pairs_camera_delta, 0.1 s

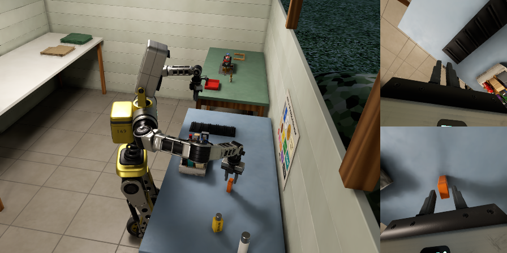R 216 282 1628, -4 84 54, 90 26 -34, 38. L 38 -193 2133, -4 84 54, 36 52 -78, 13. Base. Camera 1189, 5 -84 -54

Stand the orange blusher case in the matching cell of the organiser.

R: position x=-1 y=+12 z=+8 rotation rx=+0.1 ry=+0.1 rz=+0.0 | L: position x=+0 y=+0 z=+0 | base forward=+0 left=+0 turn_left=+0.0
